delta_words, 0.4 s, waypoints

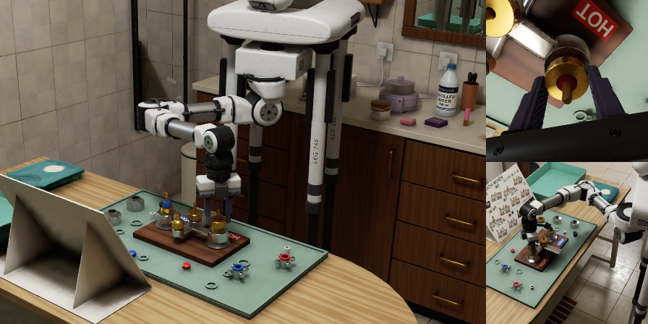R -42 828 1693, 1 100 -1, 97 -1 26, 44. Base. Camera 935, 1 36 93, 100 -3 0

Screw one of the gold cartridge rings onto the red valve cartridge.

R down 5 close 11
